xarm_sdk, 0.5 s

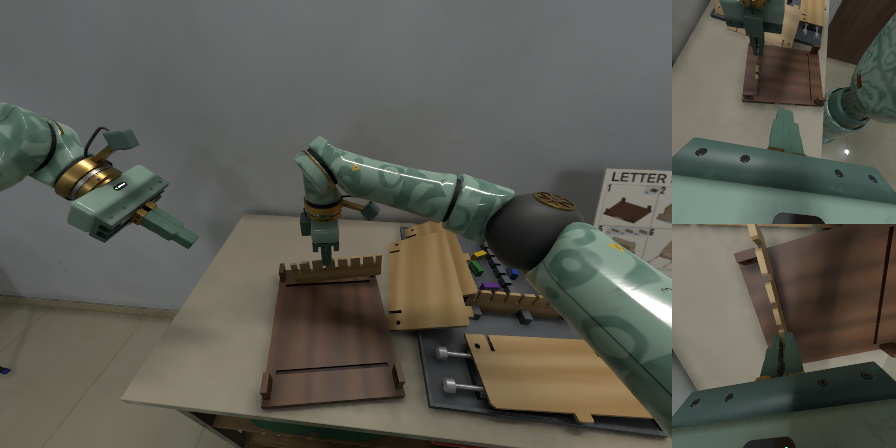R 552 21 887, -1 -1 -100, -100 -7 1, 5. L 483 240 1005, -7 -70 -71, -100 9 0, 0. Base. Head 0 39. Camera 208 0 1259, 78 0 -63, 0 -100 0
right.set_servo_cartesian([552.0, 21.1, 886.9, 179.5, -0.7, -86.3])
right.set_gripper_position(38)
left.set_servo_cartesian([483.2, 239.8, 1005.0, 179.8, -44.8, -95.2])
left.set_gripper_position(0)
base.move(0.0, 0.0, 0.0)
head.move(0.1, 39.0)

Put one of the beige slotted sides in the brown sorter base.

right.set_servo_cartesian([550.2, 39.6, 877.4, 179.7, 3.7, -86.3])
right.set_gripper_position(3)
left.set_servo_cartesian([483.1, 239.5, 1005.1, 179.8, -44.8, -95.2])
base.move(0.1, -0.1, 0.0)
